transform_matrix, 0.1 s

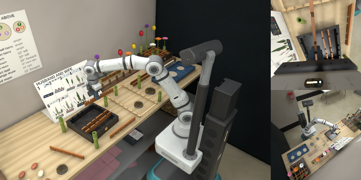R 533 344 172, 0 -3 -100, -100 9 0, 7. Base. Camera -424 988 1034, 56 -59 -58, -74 -67 -2
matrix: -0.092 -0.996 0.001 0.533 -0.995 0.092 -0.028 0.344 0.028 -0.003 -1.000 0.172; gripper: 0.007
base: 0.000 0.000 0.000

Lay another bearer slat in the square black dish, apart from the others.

matrix: 0.009 -1.000 0.008 0.563 -1.000 -0.009 -0.030 0.402 0.030 -0.008 -1.000 0.145; gripper: 0.000
